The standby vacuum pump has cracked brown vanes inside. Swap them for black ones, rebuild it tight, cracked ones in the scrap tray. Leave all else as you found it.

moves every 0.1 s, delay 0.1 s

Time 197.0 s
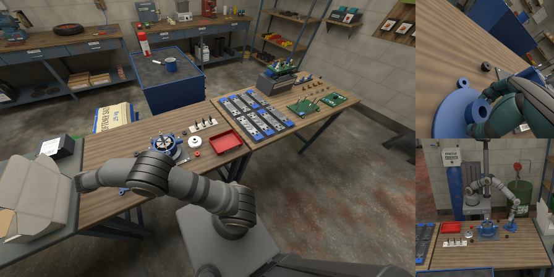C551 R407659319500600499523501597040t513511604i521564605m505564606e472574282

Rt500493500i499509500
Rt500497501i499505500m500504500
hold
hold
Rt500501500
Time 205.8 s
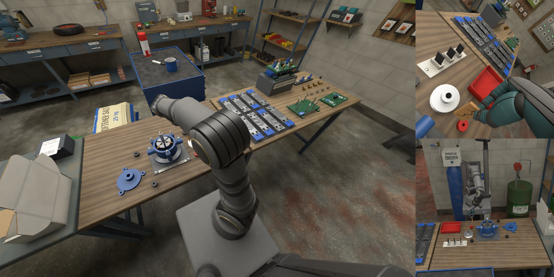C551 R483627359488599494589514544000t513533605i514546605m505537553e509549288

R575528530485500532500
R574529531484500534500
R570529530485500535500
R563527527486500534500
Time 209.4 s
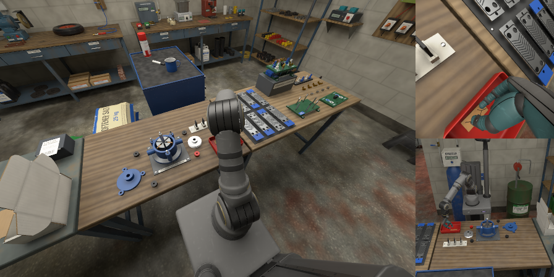C551 R518649383454585475577552536008t513525605i513554606m506537562e513561314

R420486539524499458500
R424489539517499472500
R436493533510499484500
R452497524
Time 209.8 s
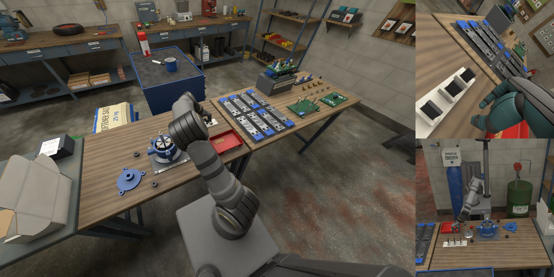C551 R495644396496600498590504544008t513525605i513554606m506537562e490568310

R470500515
hold
R495500503
hold
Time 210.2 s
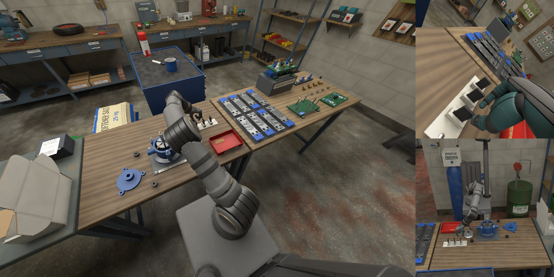C551 R485644401500600500590500544008t513525605i513554606m506537562e485578314

hold
hold
R501505501
R501511501
R501514501
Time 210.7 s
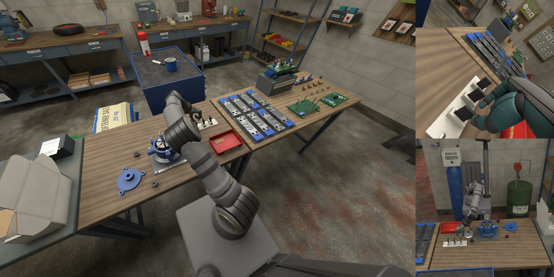C551 R485645401500600500590500544008t513525605i513554606m506537562e485578314

R500512500
R500508500500499501500
hold
hold
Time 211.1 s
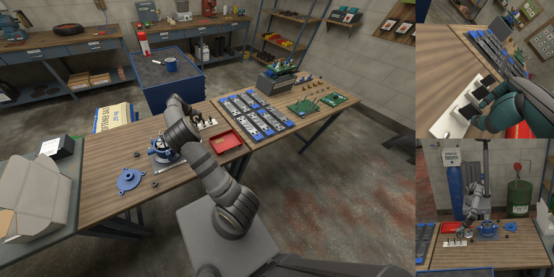C551 R485649401500600500589500545008t513525605i513554606m506537562e484579314

R501500500500500500500t500503500i501495500
Rt500506500i501493500
Ri501493500
Rt500505500i501493500
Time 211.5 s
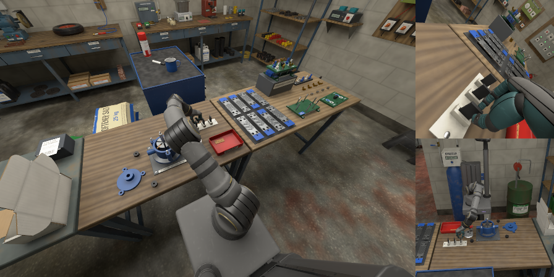C551 R485649401500600500589500545002t513529605i513550606m506537562e484579314

Rt500505500i501493499
Rt500505500
Rt500504498
Rt501506497i501493497m500500498
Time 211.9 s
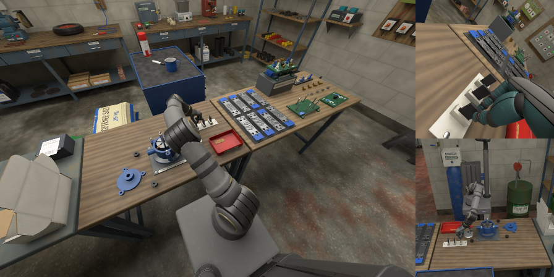C551 R485649401500600500589500545000t513531605i514546606m506537562e484579314

Rm500500497
Rt500509498i501491497
Rt500508498i501492498m500500497
hold
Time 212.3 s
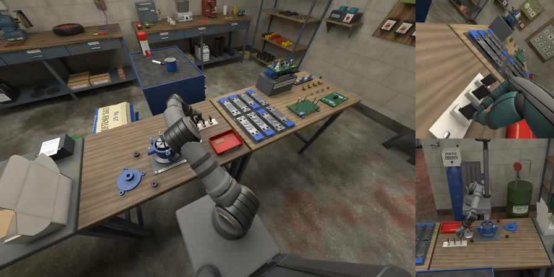C551 R485649401500600500589500545000t513532605i514545606m506537559e484579314

hold
Rt501508498m500500498
hold
hold
R500499500
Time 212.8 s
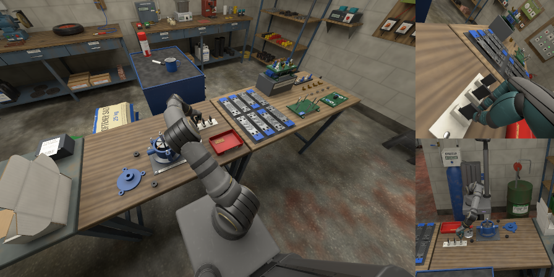C551 R485649401500600500589500545000t513531605i514544606m506537556e484579314

R500494501
R500486501
R501479500
R501476500
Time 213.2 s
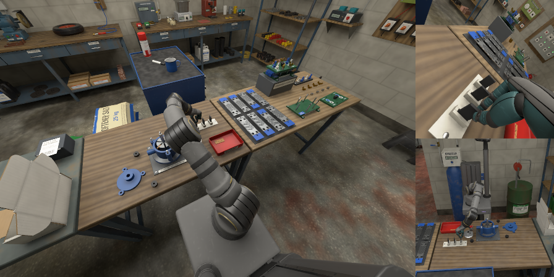C551 R485647401500600500589500545000t513531605i514544606m506537556e484579314

R500479500
hold
hold
hold
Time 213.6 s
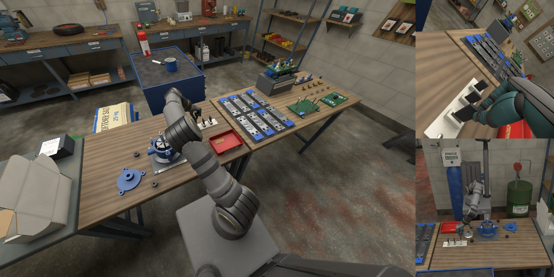C551 R485641401500600500589500545000t513531605i514544606m506537556e485576313

R501499500
hold
R500498499
R496491493
R491483484500501500500
R482475470
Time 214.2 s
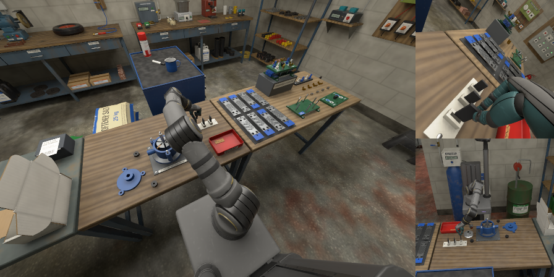C551 R484640400500600500589500545000t513531605i514544606m506537556e485576313

R474470457500502500500
R467470447500502501500
R465471442500503501500
R464473439
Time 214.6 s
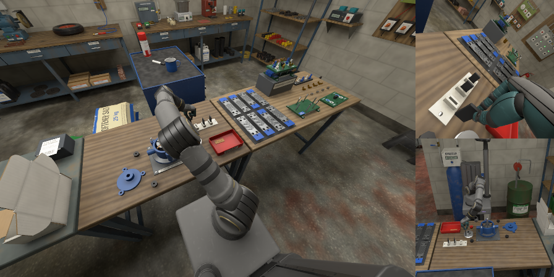C551 R477631388499600501590500543000t513531605i514544606m506537556e484568303

R463475438500503500500
R462478437500503500500
R462481438500503500500
R463485440
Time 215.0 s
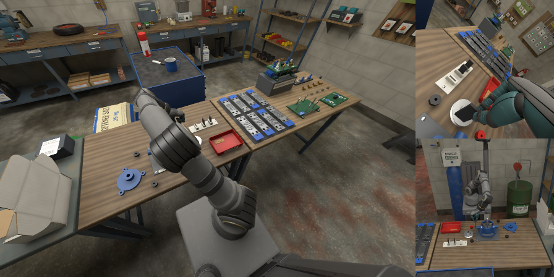C551 R465623369499600502591500541000t513531605i514544606m506537556e486561291

R466490444499502501500
R474498456499502501500
R483506471
R491509485t502509497i501494498m500500499
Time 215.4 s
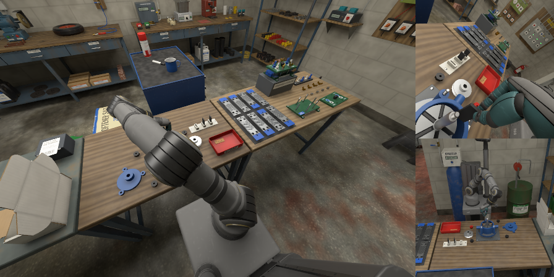C551 R453619350498600502592501539000t513531605i514544606m506537556e487559283

R496508494
R499506499
R501504500
R501503501
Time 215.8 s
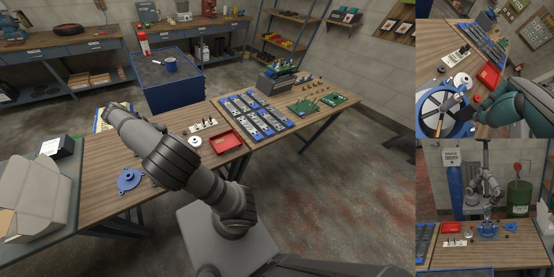C551 R451622346498600501592501538000t513531605i514544606m506537555e486559282

R501502501
hold
hold
hold
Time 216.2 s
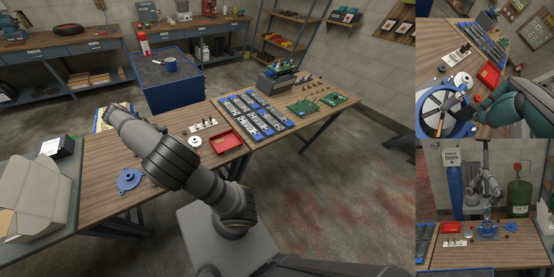C551 R451623346498600501592502538000t513531605i514544606m506537555e486559282

R502502500501499500500
R502505500501498500500
R502506500
R502506500
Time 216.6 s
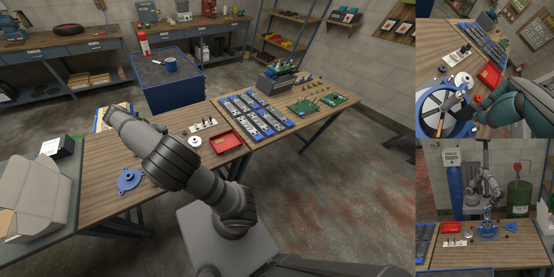C551 R451624346498600502592501539000t513531605i514544606m506537555e486559281

R501505500
R501504501
R500504501
R501504501
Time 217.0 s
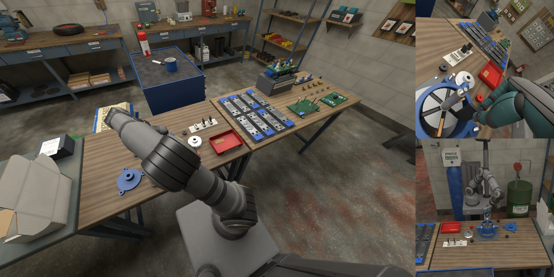C551 R451626346498600502592501540000t513531605i514544606m506537555e486559281

hold
hold
hold
hold
R501509501
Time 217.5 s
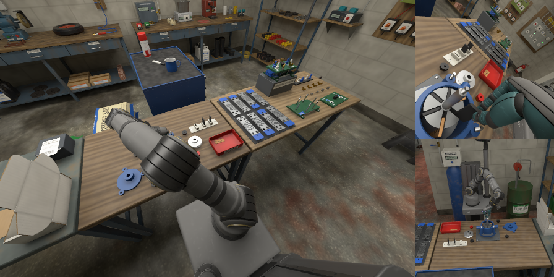C551 R451626346498600502592501540000t513531605i514544606m506537555e485559281

R501519501
R500528500
R500531501
R501528501
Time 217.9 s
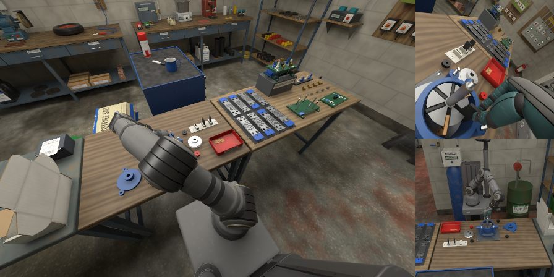C551 R451633346498600502592501540000t513531605i514544606m506537555e484560281

R501523501t501507498i501496499
R500515500t500502500i500499500
Rt500499500i500501500
R500503500t500499500
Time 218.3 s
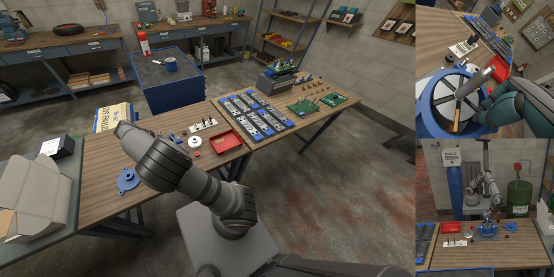C551 R451640346498600502592501540000t513530605i514545606m506537555e481563282

Rt500498499i500502500
Rt500498499i499503500
Rt500495500i499508500m500500501
Rt500495500i499511499m500500504
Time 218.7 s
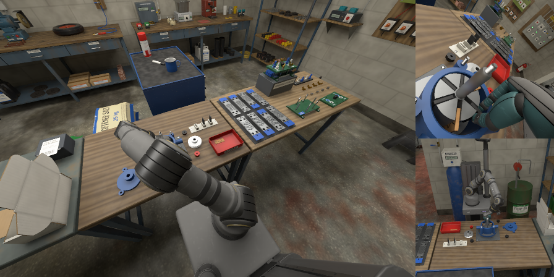C551 R451640346498600502592501540000t513528605i514545606m506537555e481563282

Rt500498500i499509498m500500505
Ri499504499m500500502
R501494501m500500502
R501484501i500499501m500500502
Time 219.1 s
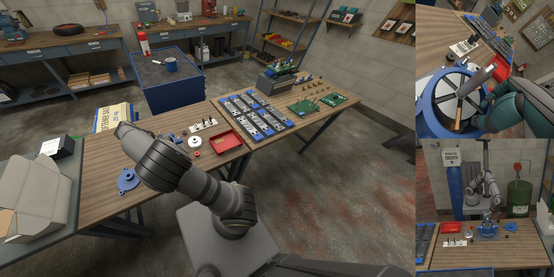C551 R451640346498600502592501540008t513525605i513554605m506537559e481563282

R504477506500494500500
R508477513500482499500i500499500
R512483518500467499500m500500501
R512490519499451499500
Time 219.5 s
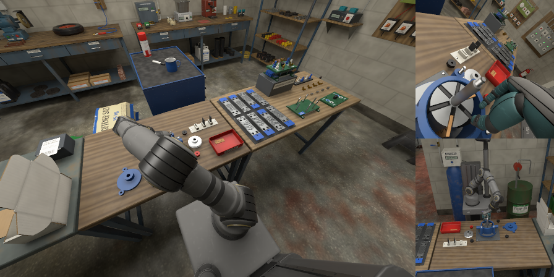C551 R452634348498600502587501549007t513525605i513553605m506537561e484560281

R510496517499439499500
R508501514500433498500
R506507510500440498500
R504511506500455499500
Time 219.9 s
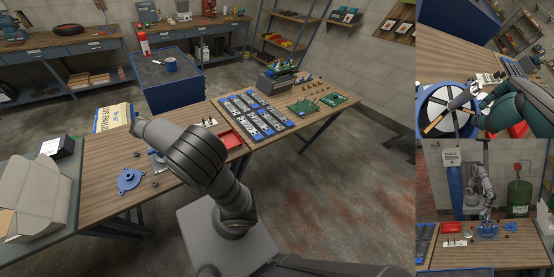C551 R456633354499600500539500592007t513525605i513553605m506537562e497552280

R502512503500472500500
hold
hold
R501501501500498500500
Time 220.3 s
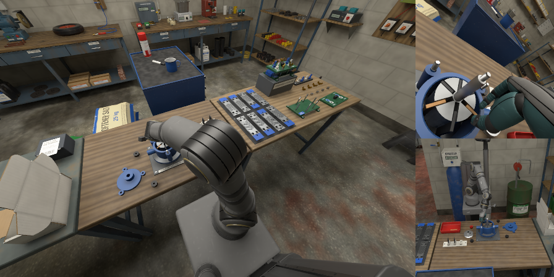C551 R456636355500600500507500600007t513525605i513553605m506537562e505549281

hold
hold
hold
R501504501t500501500
R501509501i500499500
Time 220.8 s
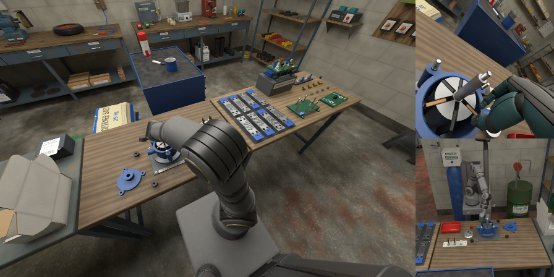C551 R456636355500600500506500600007t513525605i513553605m506537562e505549281

R501511501
R500510501
hold
hold
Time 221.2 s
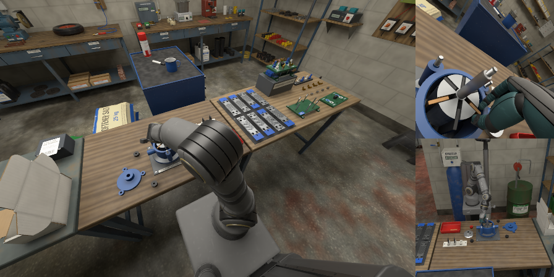C551 R456639355500600500506500600005t513526605i513552605m506537562e503550281

R501501501
Rt500503500i500499501
Rt500505500i500497501
Rt500506500i501496500
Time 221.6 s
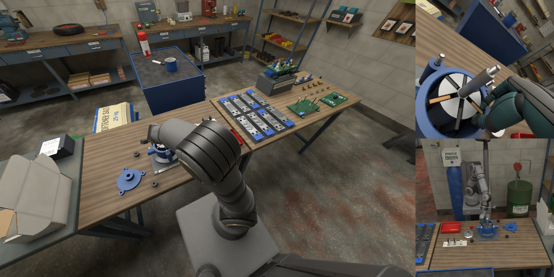C551 R456640355500600500506500600004t513528605i513551606m506537562e503550281

Rt500505500i501493500
Rt500505500i501493500
Ri500496499
Rt501505498i501495498
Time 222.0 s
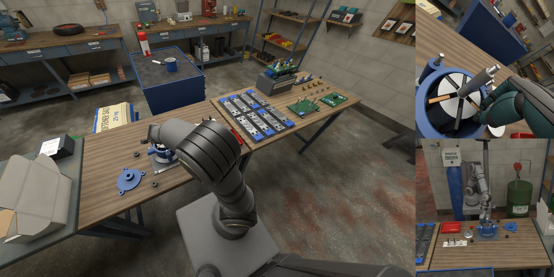C551 R456640355500600500506500600000t513532605i514546606m506537562e503550281

Rt501510496i502491496m500500498
Rt501510496i502490496m500500497
Rt501511496i502489496
Ri501489496m500500497
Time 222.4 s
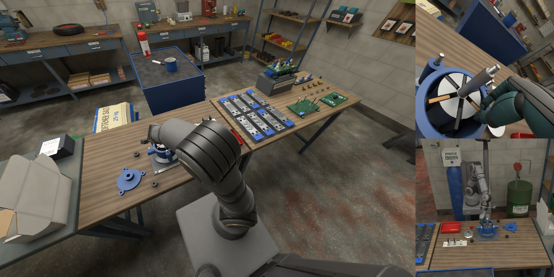C551 R456640355500600500506500600000t513533604i514546606m506537560e503550281

Rt500507498i500492498m500500497
Ri501492497
Rt500504499i501494498m500500497
Rm500500499
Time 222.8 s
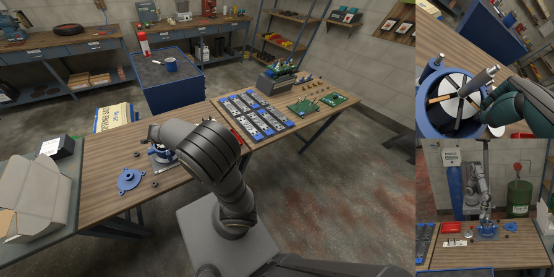C551 R456640355500600500506500600000t513533605i514546606m506537557e503550281

Rt501505498
Rm500500501
R501493500
R501483500
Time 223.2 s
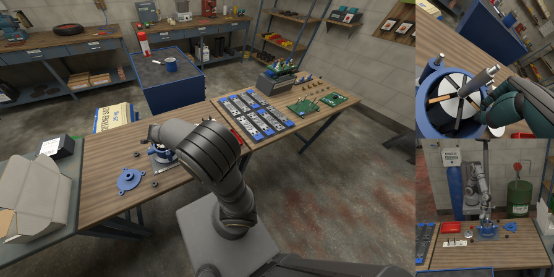C551 R456640355500600500506500600000t513532605i514546606m506537556e503550281

R501472500
R500465501
R500463501
R501465501
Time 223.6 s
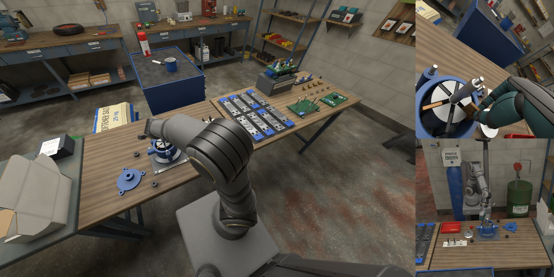C551 R456633355500600500506500600000t513532604i514546606m506537556e507548281

R501472501
hold
hold
hold
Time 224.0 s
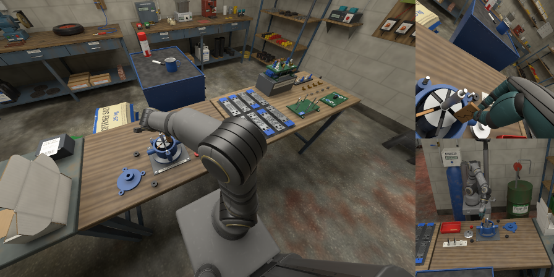C551 R456623355500600500506500600000t513532604i514546606m506537556e512547280

hold
R506493509497504500500
R513489519494508501500
R527492537487515502500
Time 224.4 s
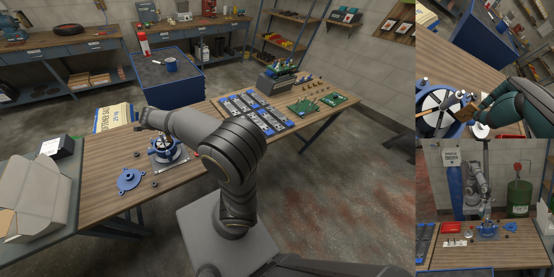C551 R457622356500600498508502600000t513532604i514546606m506537556e512547280

R540500550481521504500
R552511556477526506500
R560518554475529509500
R568525544475530512500t500507498i501493498
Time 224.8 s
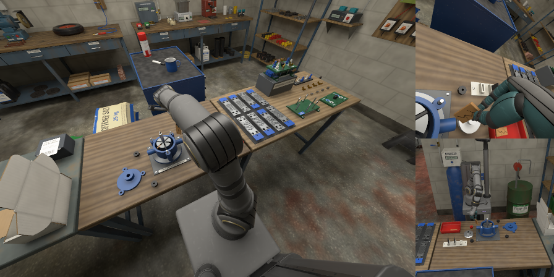C551 R470622371493597478531523592000t513532604i514546606m506537556e505550287

R574528533476531515500t501508498i502492498m500500499
R578530518477531516500t501509497i502491497
R581531506479530517500t501508498i501492497m500500498
R581530493481529518500t501505499i500494498
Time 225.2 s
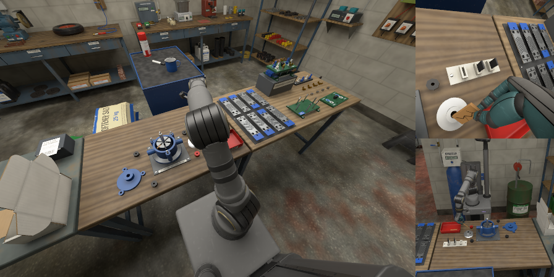C551 R493631380468585459553552567000t513533604i515546606m506537556e502557302

R580530484484527518500i500495498m499500500
R574527477486525517500m500500501
R566525475489521516500m500500502
R552519478492517513500
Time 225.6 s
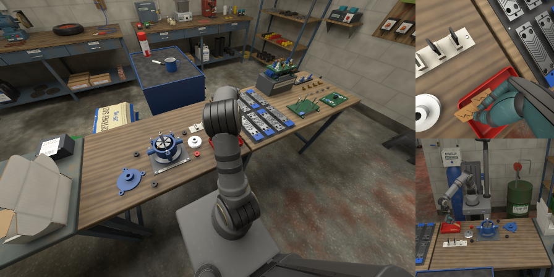C551 R517640375439568459557573538000t513532605i514546606m505537555e511559311

R537514483495512509500
R522508489497507505500
hold
hold
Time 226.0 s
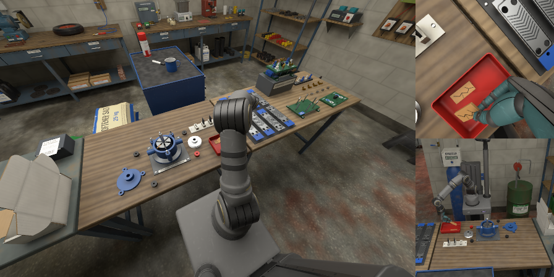C551 R529644370428559464553581526000t513532605i514546606m506537557e518560314

hold
hold
R500508500
R499515500
R499522500
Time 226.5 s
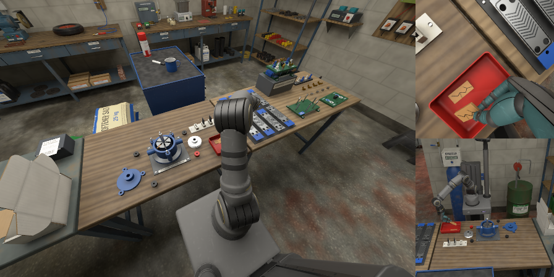C551 R529645370427559464553581526000t513532605i514546606m506537557e518560315

R499523500e496509510
R500520500
R500516500t501504499i501496499
R500510500t500501500i500499500
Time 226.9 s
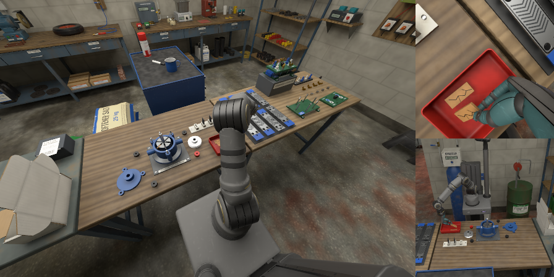C551 R529652369427559464553581526000t513532605i514546606m506537557e518563318

Rt500499500i500501500
R500502500t500499500
Rt500498500i500502500
Rt500497500i499503500
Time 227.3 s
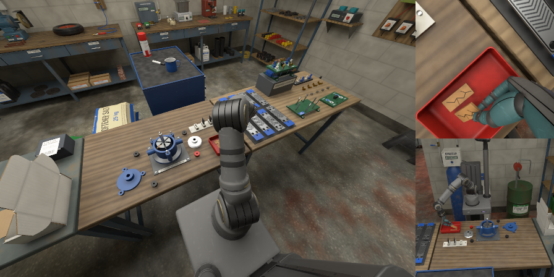C551 R529655369427559464553581526000t513531605i513547606m506537557e517564319

R500500500t500494500i499505500m500500501
Ri499505499m500499503
Rt500496499
Rm500499503
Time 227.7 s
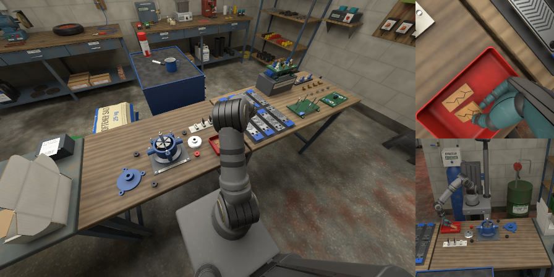C551 R529655369427559464553581526005t512527605i513551606m506537558e517564319

Ri500501500m500500502
R503497502m500500502
R508493504
R506488508501500497500m500501501
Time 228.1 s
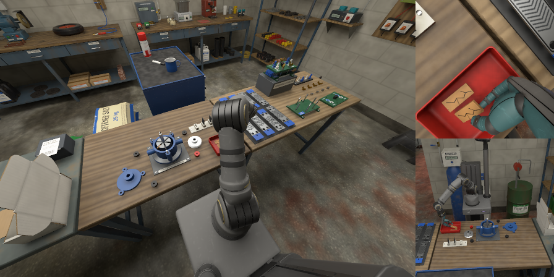C551 R529655369427559464553581526007t512525604i513553605m506536561e517564319

R497483512503500494500
R481481522507500487500
R467480532511499478500
R456482542514500471500
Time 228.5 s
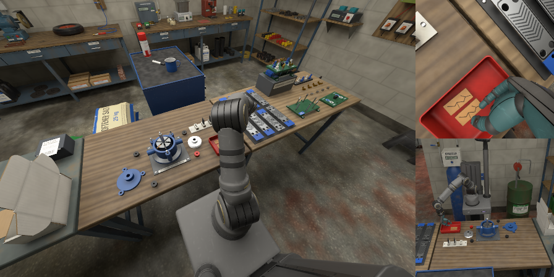C551 R529650373431564466558577528008t512525604i513554605m506537562e516563317

R449485547516500468500
R446488549517500467500
R445490550518500466500
R447492547517500468500
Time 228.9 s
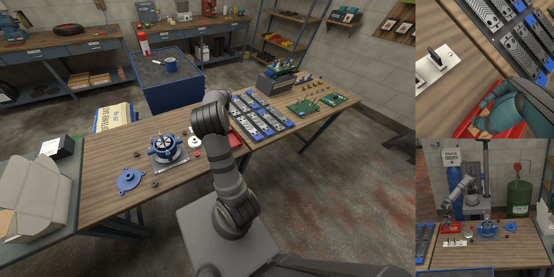C551 R517646385453585476577553537008t512525604i513554605m506537562e502564313

R451495543516500470500
R460497534513499476500
R470499525510499482500
R482499516506500489500
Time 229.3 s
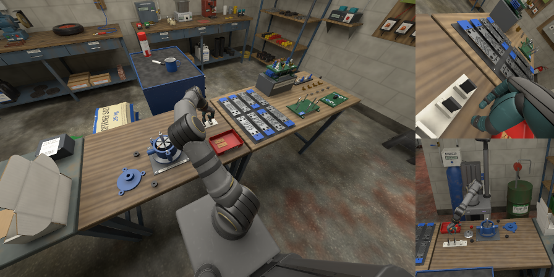C551 R500644402490599494589511544008t512525604i513554605m506537562e486577315

R491500508504500494500
hold
hold
hold
